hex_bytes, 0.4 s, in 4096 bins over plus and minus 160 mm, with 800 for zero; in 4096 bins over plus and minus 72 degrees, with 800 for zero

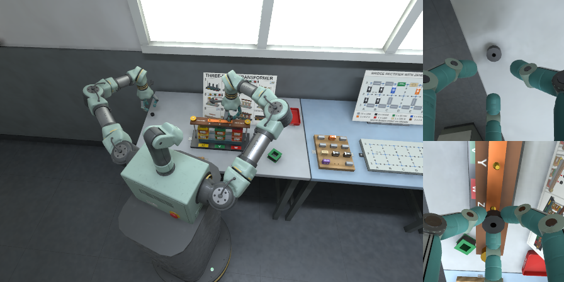R 66 955 848, 0 100 0, 53 0 85, 19, tips 0 -17 146, 15 9 146, -15 8 146. L -424 1085 1073, 0 100 0, 99 0 15, 43, tips 0 29 147, 25 -15 147, -26 -15 146. Base. Camera 1175, -3 81 59, 100 3 0

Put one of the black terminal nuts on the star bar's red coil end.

7FD80784581681F7FEF928008008008008008008008008007FD7FD7FF800800800B39800800800800800800800800800800800800
